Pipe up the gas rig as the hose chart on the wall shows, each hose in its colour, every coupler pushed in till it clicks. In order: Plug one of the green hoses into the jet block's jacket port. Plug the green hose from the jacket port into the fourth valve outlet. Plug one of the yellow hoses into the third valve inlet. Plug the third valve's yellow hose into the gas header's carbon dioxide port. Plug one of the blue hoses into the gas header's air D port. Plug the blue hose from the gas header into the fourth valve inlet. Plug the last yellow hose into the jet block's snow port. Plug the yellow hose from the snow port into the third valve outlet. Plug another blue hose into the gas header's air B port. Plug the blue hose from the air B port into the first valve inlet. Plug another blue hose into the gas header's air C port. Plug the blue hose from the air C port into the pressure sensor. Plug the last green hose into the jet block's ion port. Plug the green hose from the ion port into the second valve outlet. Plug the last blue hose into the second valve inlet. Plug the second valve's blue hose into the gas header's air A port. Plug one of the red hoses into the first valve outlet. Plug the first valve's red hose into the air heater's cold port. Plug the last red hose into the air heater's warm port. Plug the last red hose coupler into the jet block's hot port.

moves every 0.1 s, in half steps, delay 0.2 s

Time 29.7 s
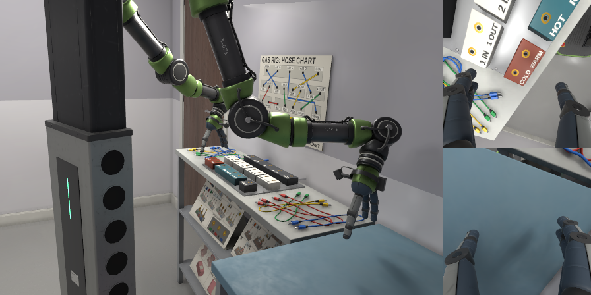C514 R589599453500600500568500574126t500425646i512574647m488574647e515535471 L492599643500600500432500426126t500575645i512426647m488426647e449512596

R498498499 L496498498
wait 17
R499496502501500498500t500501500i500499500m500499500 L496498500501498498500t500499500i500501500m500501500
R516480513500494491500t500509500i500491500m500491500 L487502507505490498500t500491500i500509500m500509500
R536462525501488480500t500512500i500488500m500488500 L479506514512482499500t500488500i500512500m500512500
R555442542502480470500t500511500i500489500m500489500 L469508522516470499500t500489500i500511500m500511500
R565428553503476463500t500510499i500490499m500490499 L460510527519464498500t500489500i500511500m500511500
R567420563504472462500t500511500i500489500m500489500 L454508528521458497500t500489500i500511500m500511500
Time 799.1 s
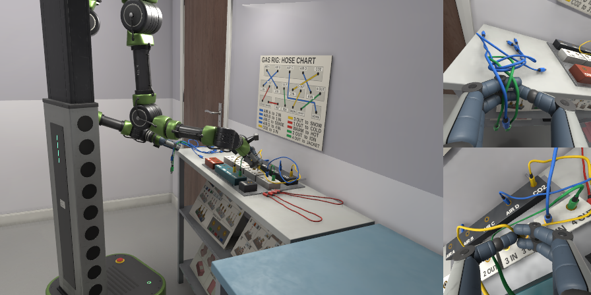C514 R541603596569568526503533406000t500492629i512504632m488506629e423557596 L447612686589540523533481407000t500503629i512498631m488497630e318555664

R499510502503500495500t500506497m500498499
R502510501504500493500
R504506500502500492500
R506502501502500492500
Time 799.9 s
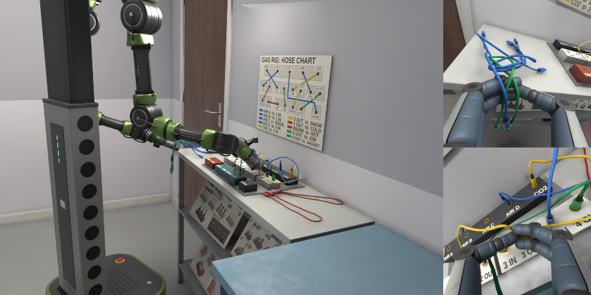C514 R542605597572563527505535406000t500493628i512503632m488504628e424557595 L447612686589541523533481407000t500503629i512498631m488497630e318555664

R498506499502500496500
R496510498
R496512498501500498500
R496514498
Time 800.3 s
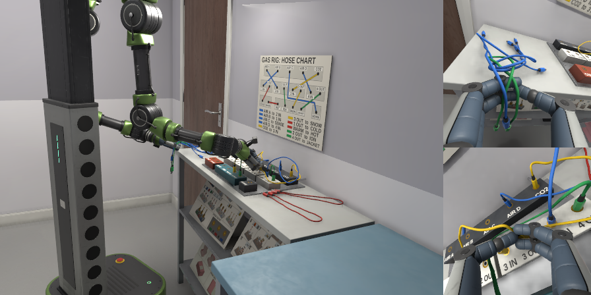C514 R542605597575560528506536407000t500492628i512503632m488504628e424557595 L447612686589540523533481407000t500503629i512498631m488497630e318555664

hold
hold
hold
R498508499
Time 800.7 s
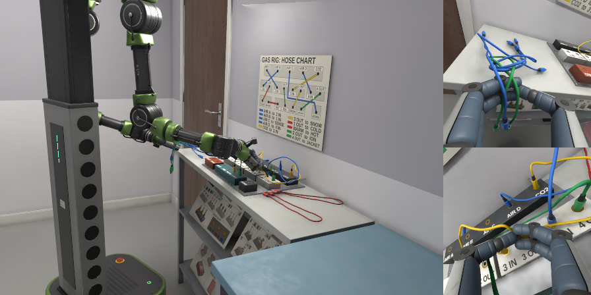C514 R542605597575559528506536407000t500492628i512503632m488503627e424557595 L447612686589540523533481407000t500503629i512498631m488497630e319555664

R496506498
R497502501
R497500501
R498498504
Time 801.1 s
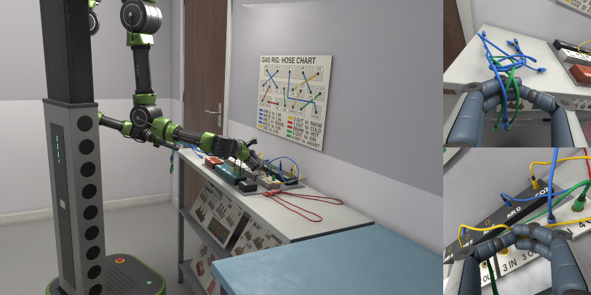C514 R542605597575559528506536407000t500492628i512502632m488503627e424557595 L447612686589540523533481407000t500503629i512498631m488497630e319555664

R497496505
R497496510
R497496514
R498498513
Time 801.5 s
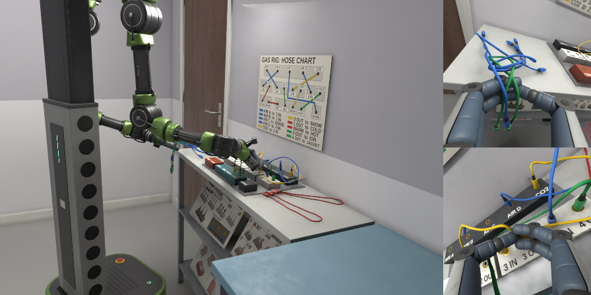C514 R542605597575560528506537407000t500492628i512503632m488503628e423557595 L447612686589540523533481407000t500503629i512498631m488497630e318555664

R499502506
R499506502
R500508500
hold
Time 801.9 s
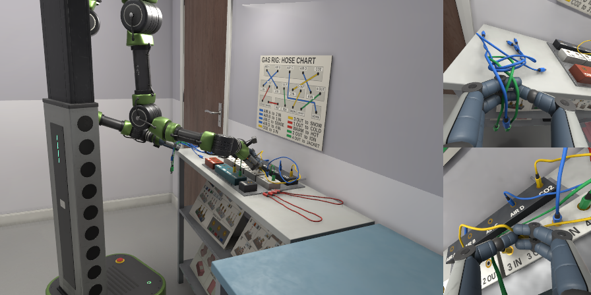C514 R542605599575560528506536407000t500492628i512503632m488503628e423557596 L447612686589540523533481407000t500503629i512498631m488497630e318555664

hold
hold
hold
R496502498
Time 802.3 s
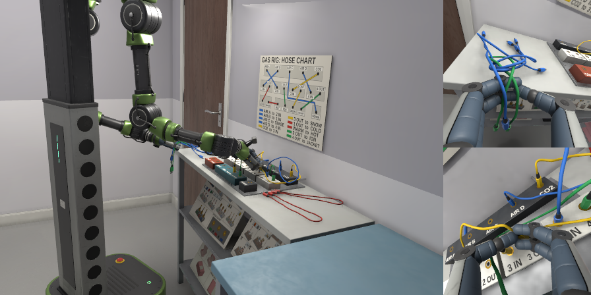C514 R542605599575560528506536407000t500492628i512503632m488503627e423557596 L447612686589540523533481407000t500503629i512498631m488497630e318555664

R496500498
R496496500503500499500
R497496501506500501500
R496494503511500501500
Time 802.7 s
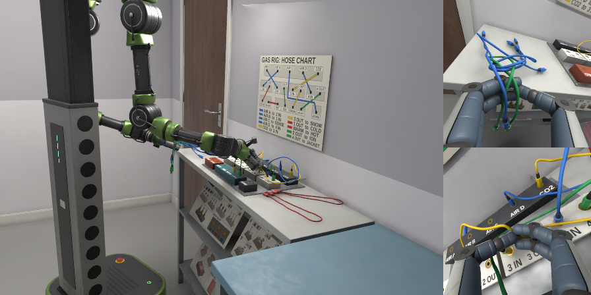C514 R542605599575560528506536407000t500492628i512503632m488503628e423557596 L447612686589540523533481407000t500503629i512498631m488497630e318555664

R496496503513500500500
R497498501513500500500
R498502499513500500500
R497504496512500499500
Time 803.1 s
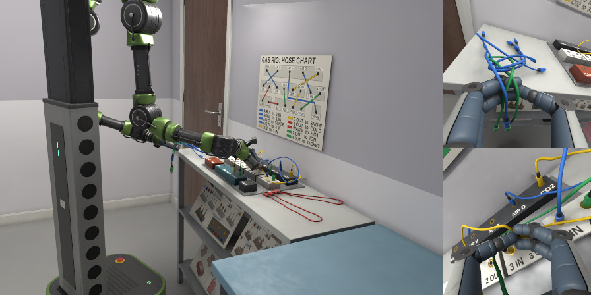C514 R542605600575558532506542409000t500492628i512503632m488503628e423557596 L447612686589540523533481407000t500503629i512498631m488497630e318555664

R497506496512500499500
R497506496
hold
hold
